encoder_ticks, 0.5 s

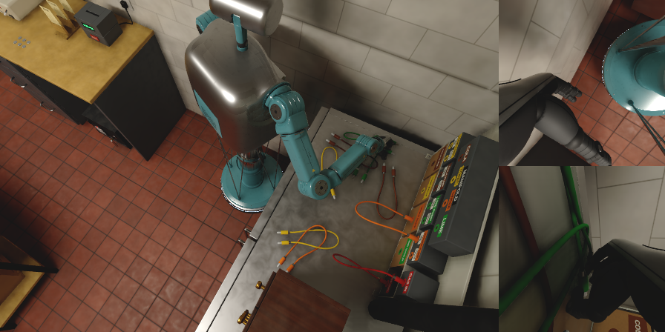R joints -19 50 11 108 25 -42 -22, 410 -517 1061, 29 -57 -77, 90 44 0, 12, tips 17 28 106, 18 66 108, 6 43 74. L joints 5 6 -33 25 17 -39 25, 93 230 658, -75 -4 -66, -65 -16 75, 96, tips 15 12 123, 21 -106 124, 4 -106 125. Torso joints 525. Base. Camera -373 -656 2282, 19 34 -92, 82 -58 -5
1828,2615,2175,3282,2335,1565,1802,12,17,28,106,18,66,108,6,43,74,2110,2117,1673,2330,2246,1605,2335,96,15,12,123,21,-106,124,4,-106,125,525,0,0,2048

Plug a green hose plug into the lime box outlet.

1829,2614,2173,3280,2335,1565,1801,6,18,32,106,17,61,107,6,44,74,2109,2118,1672,2332,2246,1603,2337,96,15,12,123,21,-106,124,4,-106,125,525,0,0,2048
